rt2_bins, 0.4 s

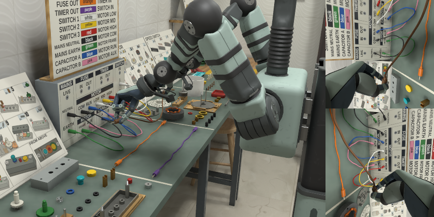R 474 -149 152, 20 -52 -83, 96 29 5, 2, tips 12 28 105, 13 49 105, 6 37 56, -8 35 49. L 479 203 157, 20 52 -83, -95 30 -5, 2, tips 12 -28 104, 13 -49 105, 6 -37 55, -8 -35 49. Base. Camera -45 1185 566, 34 -88 -32, -93 -37 3

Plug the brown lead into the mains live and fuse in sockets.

0 154 172 170 136 119 200 255 128 128 128 128 128 128 128 128 128 128 128 128 153 118 171 120 120 56 255 128 125 127 128 131 127 128 128 127 128 128 127 128 128 128
